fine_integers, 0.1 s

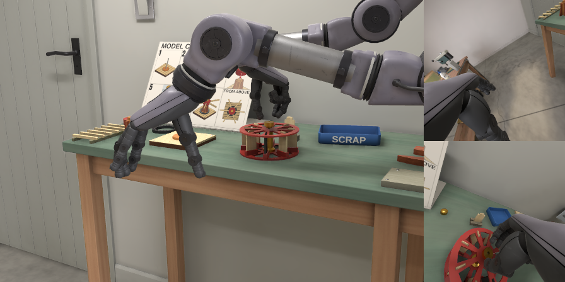R 520 -318 923, 0 0 -100, -73 -68 0, 31, tips 15 24 125, 23 70 125, 5 70 125, -11 40 66, -27 37 59. L 589 235 947, 0 0 -100, -100 0 0, 96, tips 15 12 123, 26 -105 124, 5 -106 125, -16 -106 122, -40 -102 103. Base. Camera 297 950 1190, 27 -93 -25, -96 -28 -3
52023,-31811,92341,-28745,12580,-5,3099,1493,2396,12459,2256,7010,12506,500,6980,12516,-1128,3979,6593,-2698,3728,5914,58868,23513,94692,22214,-22214,-11,9600,1505,1198,12309,2592,-10543,12444,500,-10619,12530,-1612,-10636,12167,-3972,-10202,10318,0,0,0

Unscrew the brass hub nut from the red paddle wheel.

52092,-31885,91841,-27480,15318,24,3128,1505,2403,12460,2268,7069,12583,500,7023,12574,-1147,3976,6603,-2725,3722,5923,58921,23485,94714,22216,-22213,-5,9600,1500,1198,12309,2592,-10542,12444,500,-10619,12530,-1612,-10636,12167,-3972,-10202,10318,2,-2,0
